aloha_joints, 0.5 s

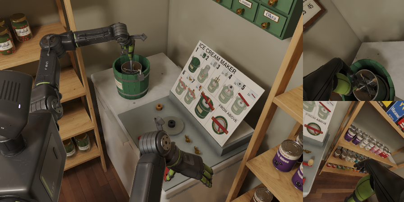R joints 101 25 -76 98 -113 95 -111, 523 -52 1112, 0 0 -100, 100 0 0, 96, tips 15 -12 123, 21 106 124, 4 106 125, -13 107 122, -28 104 102. L joints 24 105 -19 89 69 -83 72, 354 677 1076, 0 0 -100, -23 -97 0, 0, tips 17 -37 124, 17 -54 126, 7 -45 63, -10 -43 56, -22 -42 51. Torso joints 405. Base. Camera 384 -481 1852, 5 72 -69, 100 -7 0
[0.414, 1.839, -0.337, 1.558, 1.199, -1.449, 1.251, 0.00, 0.017, -0.037, 0.124, 0.017, -0.054, 0.126, 0.007, -0.045, 0.063, -0.010, -0.043, 0.056, -0.022, -0.042, 0.051, 1.754, 0.439, -1.333, 1.711, -1.977, 1.653, -1.937, 1.00, 0.015, -0.012, 0.123, 0.021, 0.106, 0.124, 0.004, 0.106, 0.125, -0.013, 0.107, 0.122, -0.028, 0.104, 0.102, 0.405, 0.000, 0.000, 0.000]

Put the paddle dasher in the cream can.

[0.417, 1.837, -0.351, 1.562, 1.196, -1.440, 1.260, 0.00, 0.017, -0.036, 0.124, 0.017, -0.055, 0.126, 0.007, -0.045, 0.063, -0.010, -0.043, 0.056, -0.022, -0.042, 0.051, 1.755, 0.439, -1.333, 1.711, -1.978, 1.653, -1.937, 1.00, 0.015, -0.012, 0.123, 0.021, 0.106, 0.124, 0.004, 0.106, 0.125, -0.013, 0.107, 0.122, -0.028, 0.104, 0.102, 0.405, 0.000, 0.000, 0.000]
